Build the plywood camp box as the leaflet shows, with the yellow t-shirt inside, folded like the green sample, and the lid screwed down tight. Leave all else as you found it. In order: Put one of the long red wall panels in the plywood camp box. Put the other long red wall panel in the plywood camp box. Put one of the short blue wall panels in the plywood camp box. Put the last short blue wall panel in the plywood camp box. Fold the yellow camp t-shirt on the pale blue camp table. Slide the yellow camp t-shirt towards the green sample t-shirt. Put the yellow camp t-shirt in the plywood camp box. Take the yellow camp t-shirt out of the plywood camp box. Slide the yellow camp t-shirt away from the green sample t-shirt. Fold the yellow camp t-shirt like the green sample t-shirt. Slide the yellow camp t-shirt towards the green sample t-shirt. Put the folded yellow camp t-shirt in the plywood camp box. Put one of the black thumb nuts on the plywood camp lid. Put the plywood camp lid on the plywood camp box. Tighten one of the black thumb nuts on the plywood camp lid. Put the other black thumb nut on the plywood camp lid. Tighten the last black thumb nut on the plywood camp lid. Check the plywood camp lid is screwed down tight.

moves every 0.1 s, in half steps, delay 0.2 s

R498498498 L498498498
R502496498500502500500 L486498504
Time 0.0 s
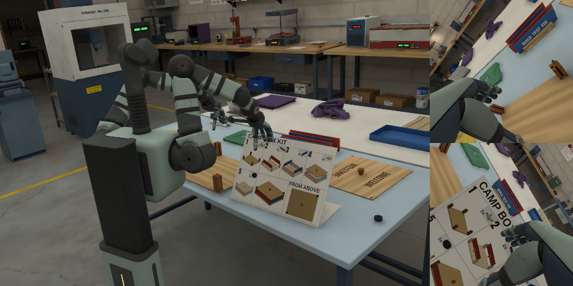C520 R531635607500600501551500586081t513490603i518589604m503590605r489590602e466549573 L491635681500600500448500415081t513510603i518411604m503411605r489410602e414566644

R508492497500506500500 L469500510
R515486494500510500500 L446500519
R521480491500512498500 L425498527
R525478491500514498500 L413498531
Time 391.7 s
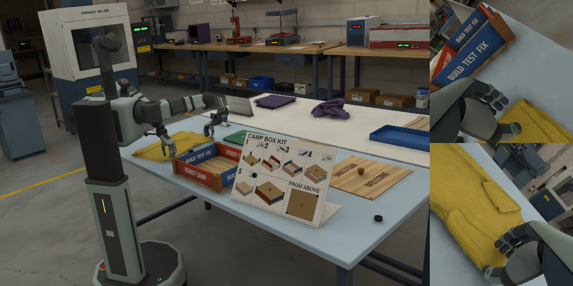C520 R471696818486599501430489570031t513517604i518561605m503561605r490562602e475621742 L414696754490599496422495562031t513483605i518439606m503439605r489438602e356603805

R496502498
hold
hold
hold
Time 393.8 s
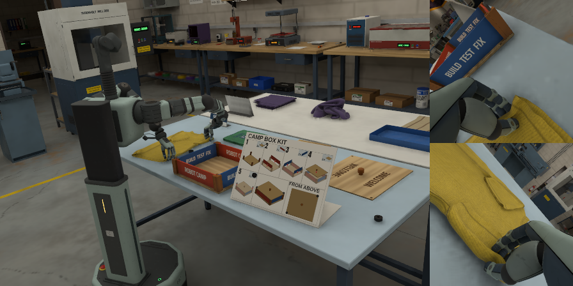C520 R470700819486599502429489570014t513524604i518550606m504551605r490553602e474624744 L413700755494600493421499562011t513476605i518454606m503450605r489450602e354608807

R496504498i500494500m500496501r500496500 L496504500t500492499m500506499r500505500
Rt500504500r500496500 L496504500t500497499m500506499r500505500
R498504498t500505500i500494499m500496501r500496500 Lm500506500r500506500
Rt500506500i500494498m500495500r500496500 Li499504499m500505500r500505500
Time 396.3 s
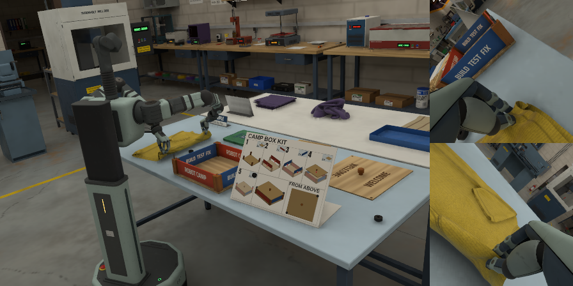C520 R464689825487599500429491570000t512529605i517541605m503542605r490538602e473618746 L407691759495600493422500562000t512470605i517458605m501459605r489462602e346600810

R485486508 L487490508
L492494503
R496498500
hold
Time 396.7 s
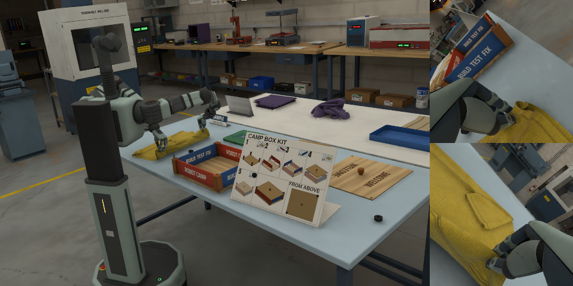C520 R460686828487599500429491570000t512529605i517541605m503542605r490538602e472616748 L404688761495600493422500562000t512470605i517458605m501459605r489462602e342597811

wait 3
R496498498
hold
hold
R490494503e495508511 L492500503
R485492508 L487498508
R477490513 L481496510
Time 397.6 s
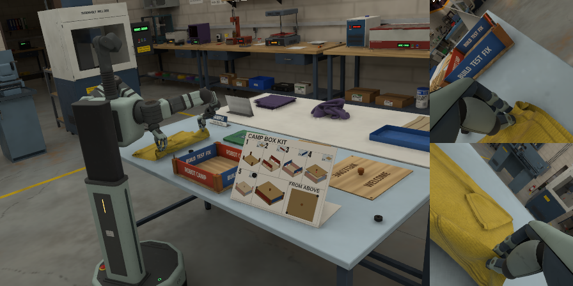C520 R460686828487599500429490570000t512529605i517541605m503542605r490538602e472616748 L404688761495600493422500562000t512470605i517458605m501459605r489462602e342597811

R472488517 L477496513
R470486520502500500500 L478496515
R470488518 L478494517
R470490518 L478496515e471504512
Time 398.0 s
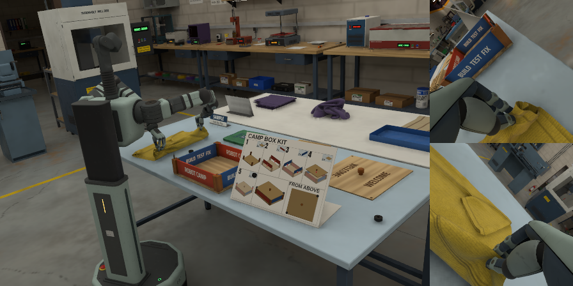C520 R456684831487599500429491570000t512529605i517541605m503542605r490538602e470616751 L401688763495600493422500562000t512470605i517458605m501459605r489462602e338596812

R470494520502498502500 L476502515e473506511
R470502520502496502500 L476506515e477504509
R470508520502496502500 L478508517
R472510519502496502500 L478510515
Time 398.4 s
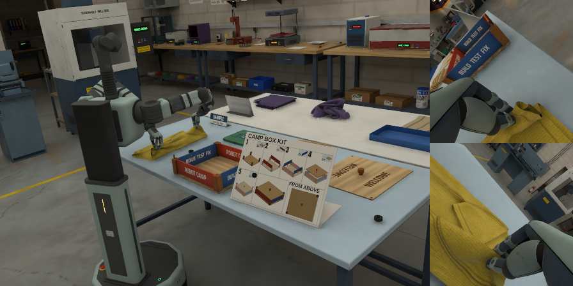C520 R450682836486599501429489570000t512529605i517541605m503542605r490538602e467616754 L396687767495600493422500562000t512470605i517458605m501459605r489462602e333596814

R472512517502496502500 L477512513
R472514515502496502500 L479514513
R474516515 L481516512
R476520515 L481518512
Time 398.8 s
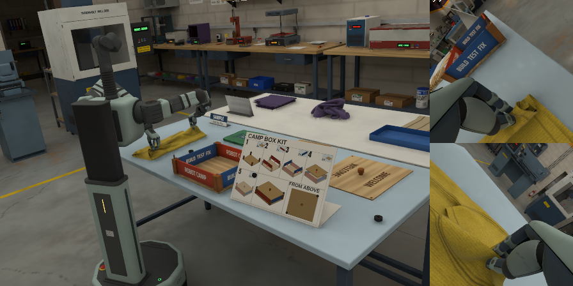C520 R445685840485599502427487567000t512529605i517541605m503542605r490538602e463618759 L392690770495600493422500562000t512470605i517458605m501459605r489462602e328597816

R478522515 L483518512
R481518510 L487516508
R487514506 L491510505
L494504503
